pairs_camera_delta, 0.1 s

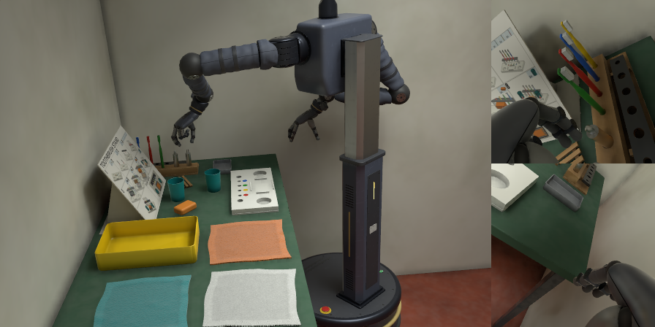R 264 -112 2378, 7 92 38, -99 4 9, 96, tips 15 -12 123, 21 106 124, 4 106 125, -13 107 122, -28 104 102. L -258 -94 2270, 8 92 38, 92 -21 32, 41, tips 15 -19 124, 23 -75 126, 6 -75 125, -10 -41 66, -21 -39 60. Base. Camera 906, -7 -92 -38

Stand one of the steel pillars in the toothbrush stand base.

R: position x=+0 y=+0 z=+0 | L: position x=+1 y=+3 z=+1 rotation rx=+0.0 ry=+0.0 rz=+0.1 grip=+1 thumb thumb_x=+0 thumb_y=+0 thumb_z=+0 index index_x=+0 index_y=+0 index_z=+0 middle middle_x=+0 middle_y=+0 middle_z=+0 ring ring_x=+0 ring_y=+0 ring_z=+0 little little_x=+0 little_y=+0 little_z=+0
